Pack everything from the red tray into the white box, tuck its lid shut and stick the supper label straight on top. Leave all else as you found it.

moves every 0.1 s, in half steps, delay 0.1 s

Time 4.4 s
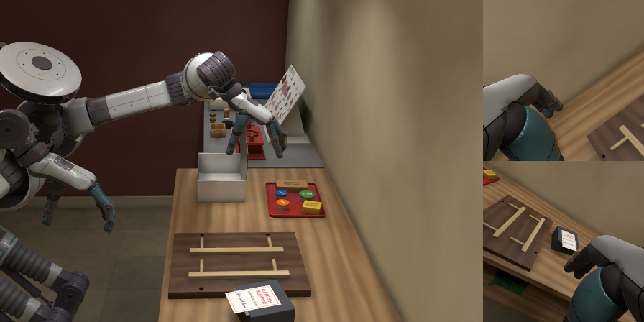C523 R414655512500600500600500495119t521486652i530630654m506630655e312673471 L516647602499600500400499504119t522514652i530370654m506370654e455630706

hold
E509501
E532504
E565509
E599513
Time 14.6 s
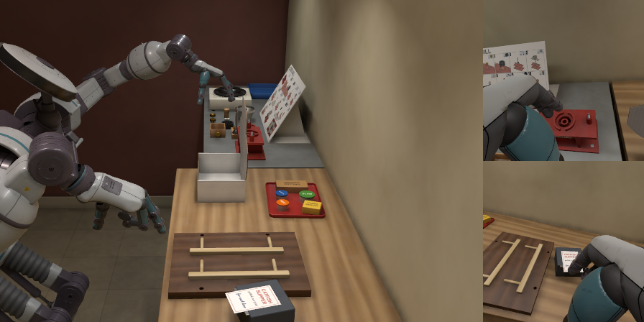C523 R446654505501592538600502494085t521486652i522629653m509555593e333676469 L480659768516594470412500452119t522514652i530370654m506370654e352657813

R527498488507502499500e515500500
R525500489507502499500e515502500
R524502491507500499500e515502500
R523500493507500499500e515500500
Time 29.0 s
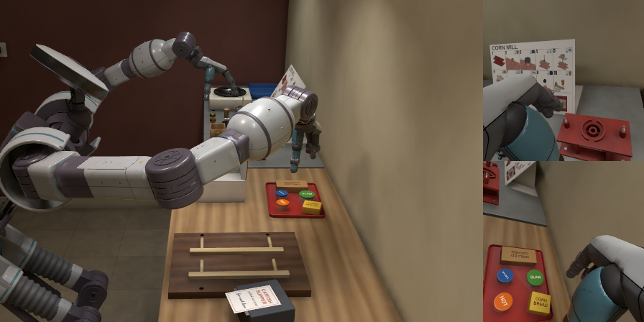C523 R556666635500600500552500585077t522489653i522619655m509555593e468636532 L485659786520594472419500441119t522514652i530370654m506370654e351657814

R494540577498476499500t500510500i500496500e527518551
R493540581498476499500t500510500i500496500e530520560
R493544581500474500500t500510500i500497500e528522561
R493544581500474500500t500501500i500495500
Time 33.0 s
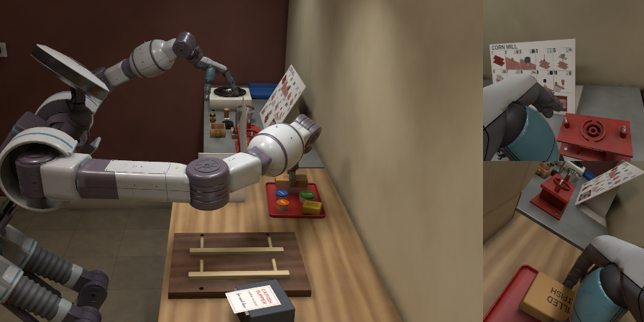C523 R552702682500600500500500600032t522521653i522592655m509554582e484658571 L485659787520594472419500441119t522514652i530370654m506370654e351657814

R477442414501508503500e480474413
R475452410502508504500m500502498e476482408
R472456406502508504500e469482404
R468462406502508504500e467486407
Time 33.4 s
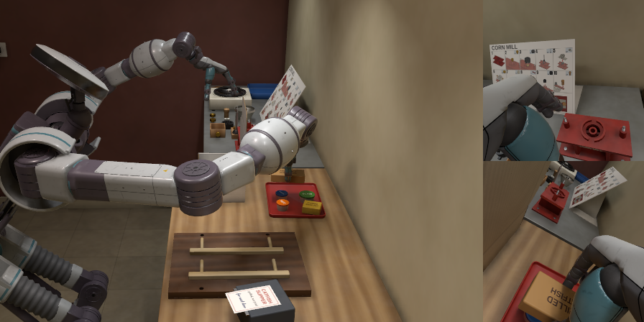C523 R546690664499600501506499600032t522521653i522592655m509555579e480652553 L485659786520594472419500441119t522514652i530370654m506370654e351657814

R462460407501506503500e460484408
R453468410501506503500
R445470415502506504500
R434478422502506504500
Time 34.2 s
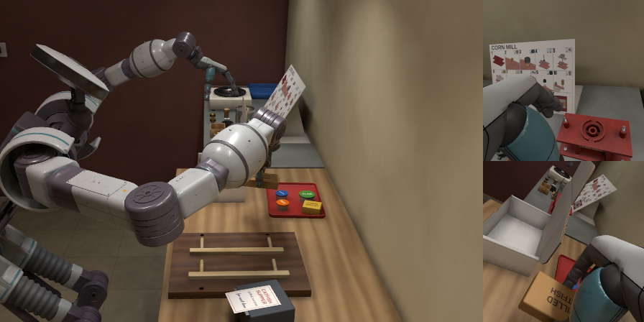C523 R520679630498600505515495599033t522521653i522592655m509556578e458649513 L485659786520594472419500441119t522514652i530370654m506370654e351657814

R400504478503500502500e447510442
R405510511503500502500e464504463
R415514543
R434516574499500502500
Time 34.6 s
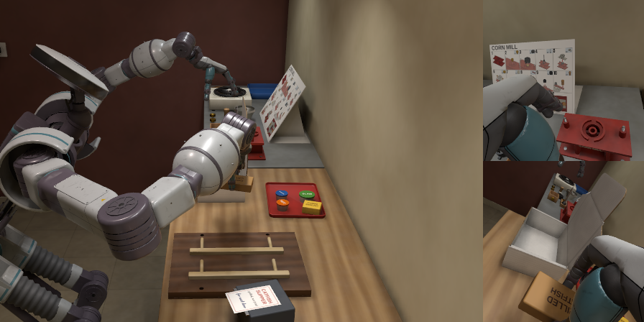C523 R499680628498600508515492599033t522521653i522592655m509556578e447650501 L485659786520594472419500441119t522514652i530370654m506370654e351657814

R452514593497502501500e544484547
R468514601e555476566
R478512605498502499500e558476573
R485512605497502498500e560478584
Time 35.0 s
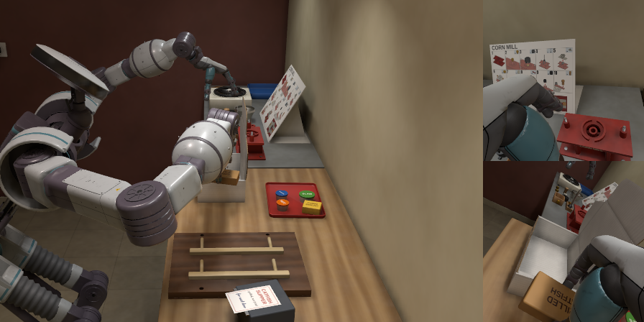C523 R490683648498600506517495598033t522521653i522592655m509556578e454647509 L485659786520594472419500441119t522514652i530370654m506370654e351657814

R490512605497502498500e559480590
R496510607497502498500e555478595
R499512606497502498500e552480597
R500510600e543480596
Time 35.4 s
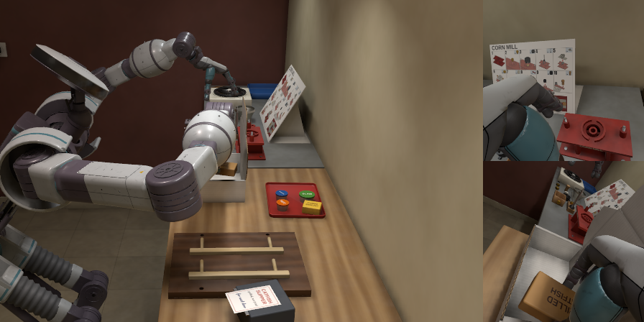C523 R488686670499600502518498598033t522521653i522592655m509556578e467642528 L485659786520594472419500441119t522514652i530370654m506370654e351657814

R502508589498502499500
R505508574497502498500
R505504558
R501502532
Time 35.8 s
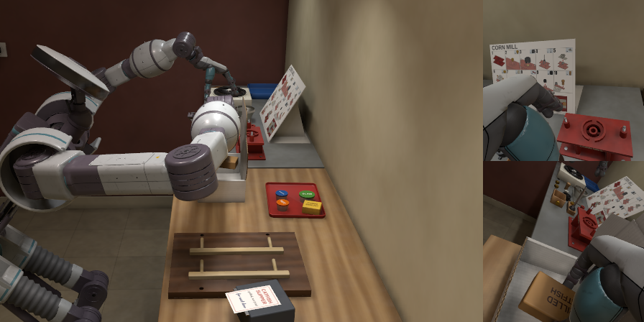C523 R489688690500600499519501598033t522521653i522592655m509556578e477638550 L485659786520594472419500441119t522514652i530370654m506370654e351658814

R501500510
hold
hold
R500522500
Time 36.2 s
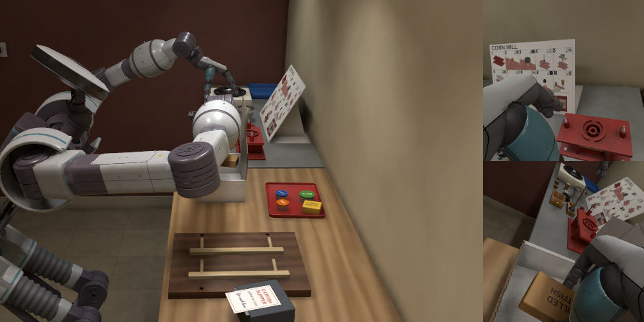C523 R489688691500600500519500598033t522521653i522592655m509556578e477639551 L485659786520594472419500441119t522514652i530370654m506370654e351658814

R499544502e502516497
R499566502e504524500
R500574500e506534499
R500572500e506536499
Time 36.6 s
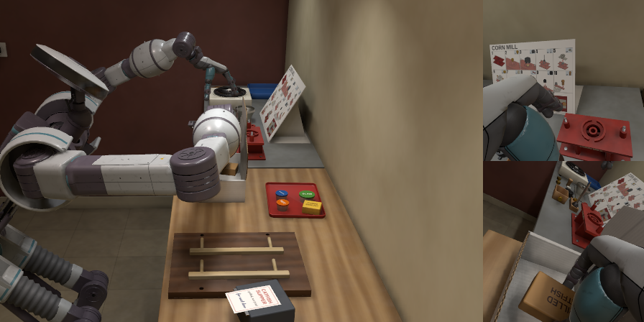C523 R489699691500600500519500598033t522521653i522592655m509556578e478642551 L485659786520594472419500441119t522514652i530370654m506370654e351657814

R500558500e503526502
R499542502
R497530501
R500516500
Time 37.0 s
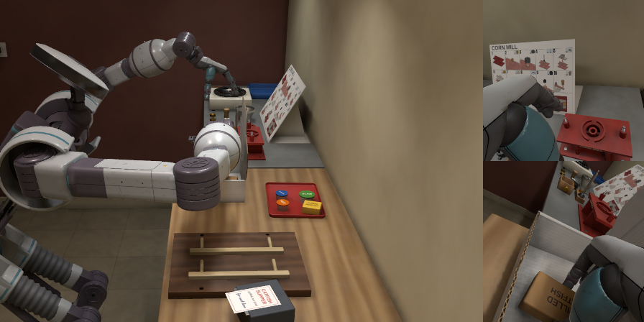C523 R489711692500600500519500598033t522521653i522592655m509556578e479648551 L485659786520594472419500441119t522514652i530370654m506370654e351657814

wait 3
Rt500505500i500495500
R500498500t501500500i500499500
Rt500499500i500501500
hold
Rt500499500i500501500
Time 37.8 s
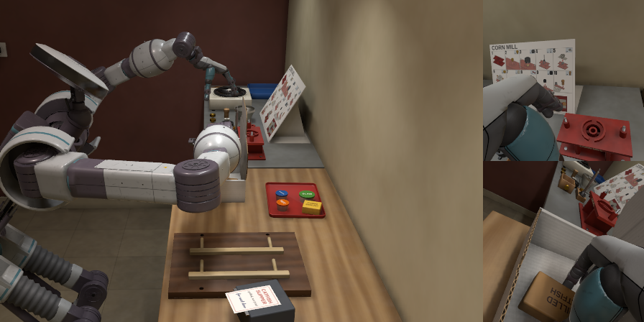C523 R489712692500600500519500598035t522519653i521593655m509556578e479649551 L485659786520594472419500441119t522514652i530370654m506370654e351657814

R500498500i500501500
Rt500495500i500505500m500500501
R500494500t500493500i500509500m500499506
R500474496t500491500i500511500m500500507
R499450490t500494500m500500507
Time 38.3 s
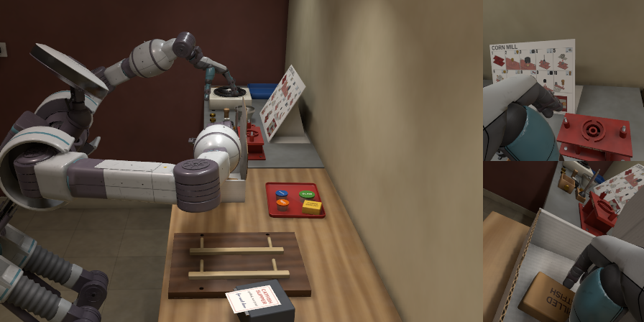C523 R489711692500600500519500598042t522515653i521599655m509556580e479649551 L485659786520594472419500441119t522514652i530370654m506370654e351657814

R500430474501502498500t500498500m500500507e487466472
R500424455503504499500m500499506e478462453
R501428432503506499500m500499505e469466430
R503442414503508499500e460480415
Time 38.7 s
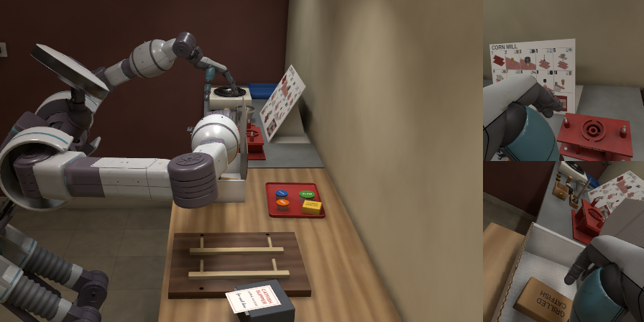C523 R489698686501600501521499598050t522510653i521606655m509555590e476643545 L485659786520594472419500441119t522514652i530370654m506370654e351657814

R505456403506510499500e451494402
R508470398506510499500e446506399
R510482395504510500500e441512400
R511490393504510500500e436516404
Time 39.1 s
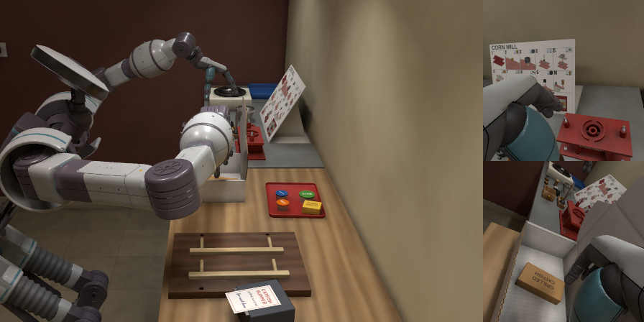C523 R490687666503600505527495596050t522510653i521606655m509554592e465641525 L485659786520594472419500441119t522514652i530370654m506370654e351658814

R516498394504510500500e432522406
R519500396506510499500e429524414
R528504397504512500500e429526421
R540508404506514502500e435526435
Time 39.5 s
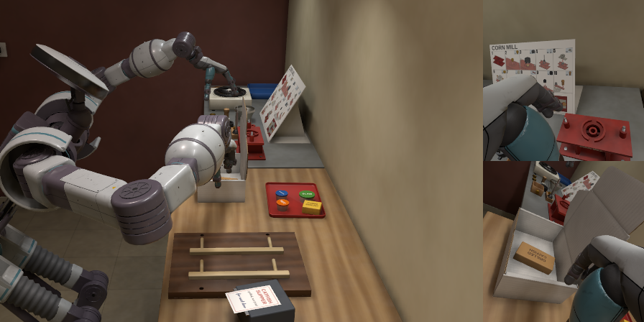C523 R493686643504600509534490593050t522510653i521606655m509554592e450645505 L485659786520594472419500441119t522514652i530370654m506370654e351657814

R564512427507514504500e459524460
R582514453506512506500e490518489
R596514495501512506500e528506523
R599514528500514504500e554500549
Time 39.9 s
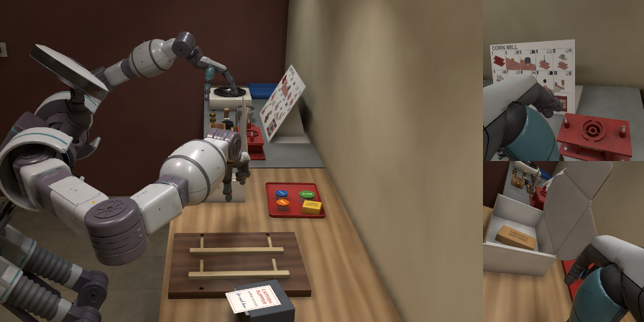C523 R508688627502599514545486588050t522510653i521606655m509554592e443651497 L485659786520594472419500441119t522514652i530370654m506370654e351657814

R595512552498514503500e564492563
R590508560496512502500e570490576
R586504567496512500500e569486582
R584506568493514500500e565480587
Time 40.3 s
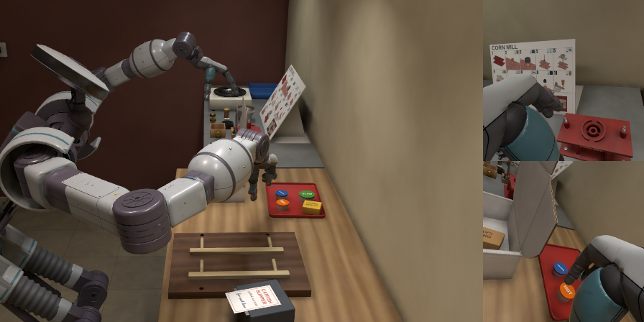C523 R526691635500599513552489585050t522510653i521606655m509554592e454650508 L485659786520594472419500441119t522514652i530370654m506370654e351657814

R585506571491516499500e562480592
R583508575491516499500e557484593
R580508575492516497500e553484598
R580510572492516497500e548480602
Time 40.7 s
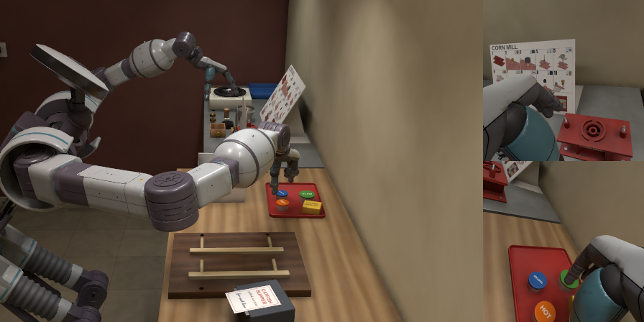C523 R544692649499600508561495579050t522510653i521606655m509554592e468647527 L485659786520594473419500441119t522514652i530370654m506370654e351657814

R574512569492516497500
R566514564492514497500
R549522550494510498500
R535524534495508497500
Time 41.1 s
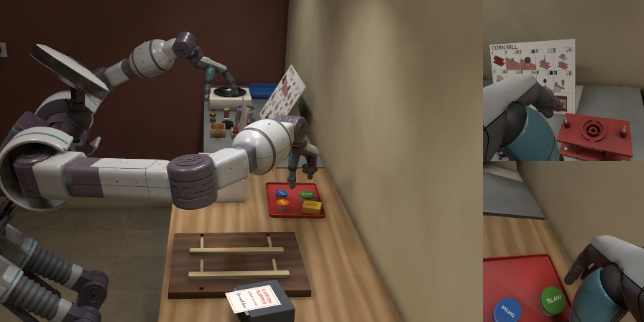C523 R561695663499600502569499572050t522510653i521606655m509554592e477644548 L485659786520594472419500441119t522514652i530370654m506370654e351657814

R517516518
R505504508
hold
hold
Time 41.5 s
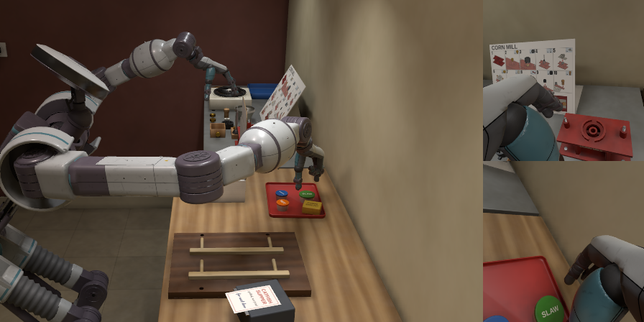C523 R565699667500600500572501570050t522510653i521606655m509554592e480645555 L485659786520594472419500441119t522514652i530370654m506370654e351657814

hold
hold
R500522500t500503500i500498500
R500544500t500505500i500496500e503518499
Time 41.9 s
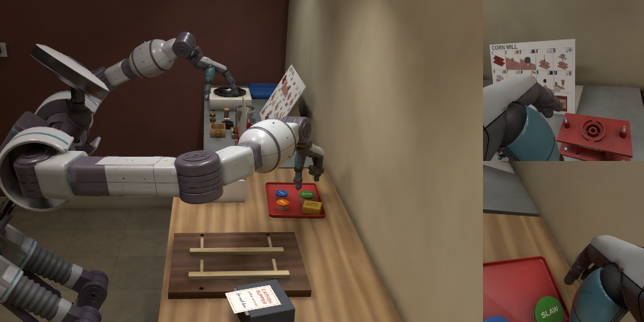C523 R565699667500600500572500570050t522510653i521606655m509554592e480645555 L485659786520594472419500441119t522514652i530370654m506370654e351657814

R500556500e503520499
R500550500t500504500i500496500e501516498
R500540500t500504500i500496500
R500528500i500496500
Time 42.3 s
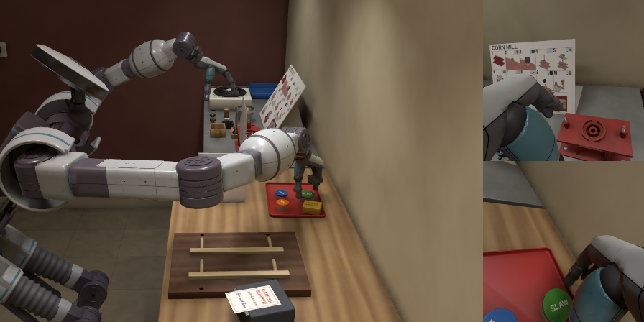C523 R565709667500600500572500569043t522515653i521602655m509554592e480649555 L485659786520594472419500441119t522514652i530370654m506370654e351657814

R500514500t500504500i500495500
Rt500504500i500495500
Ri500495500
Rt499504500i500494500
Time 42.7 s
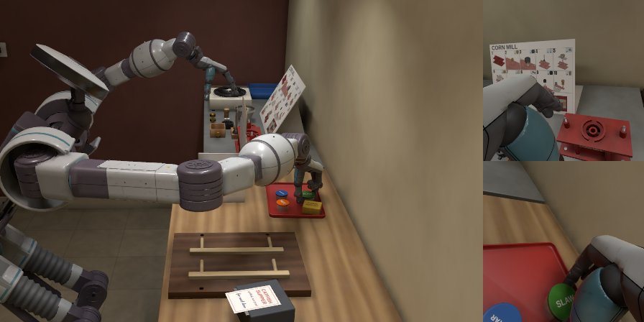C523 R566712667500600500572500570035t522520653i521595655m509554592e480651555 L485659786520594472419500441119t522514652i530370654m506370654e351657814

Rt500504500i501494500
Rt500504500i500497500
Rt500502499i500496499
Rt500504499i500495499m500500496
hold
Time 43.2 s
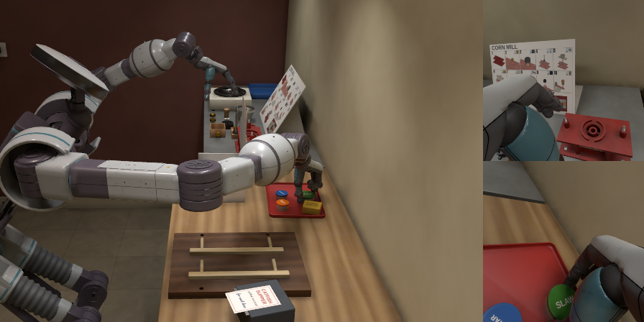C523 R565712667500600500572500570031t521522653i522592655m509554592e480651555 L485659786520594472419500441119t522514652i530370654m506370654e351657814

Rt501506500i501494500m500500496
Rm500500496
hold
Ri500495499m500500496
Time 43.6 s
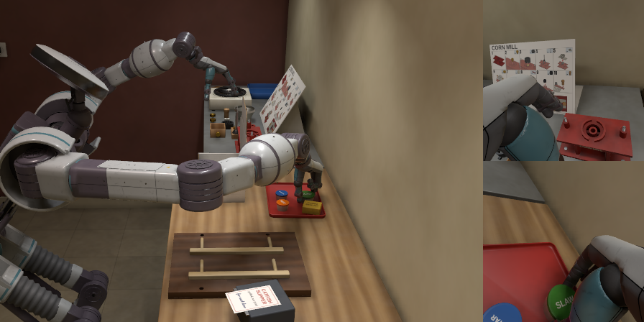C523 R566712667500600500572500570030t522522653i522591655m509555587e480651555 L485659786520594472419500441119t522514652i530370654m506370654e351657814

hold
R498498499
R495478497
R489456491502502501500
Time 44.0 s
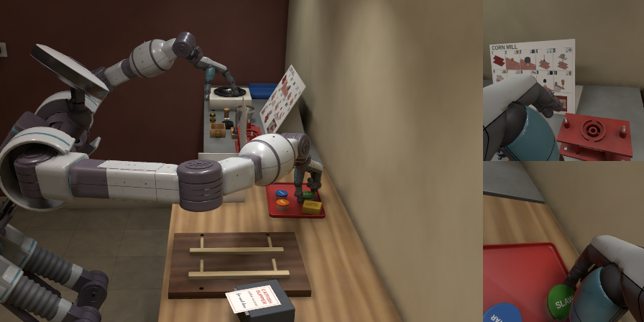C523 R565712667500600500572500570030t522522653i522591655m509555583e480651555 L485659786520594472419500441119t522514652i530370654m506370654e351657814

R472438477503506499500
R453434463503510499500e476458442
R437442450504514500500e466458423
R428454442506514502500e461468416
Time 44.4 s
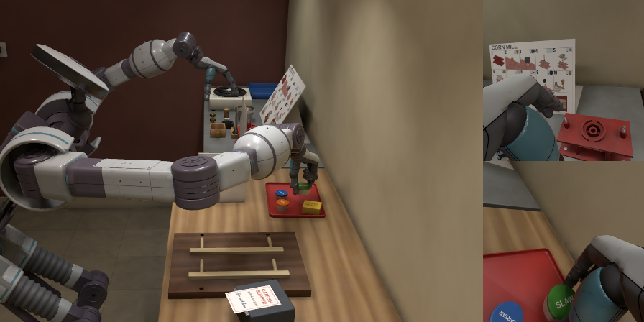C523 R560701663501600501575499566030t522522653i522591655m509555583e477645547 L485659786520594472419500441119t522514652i530370654m506370654e351657814

R424464437507514500500e455474411
R420470437506516499500
R416476439504516500500
R415478443504516500500
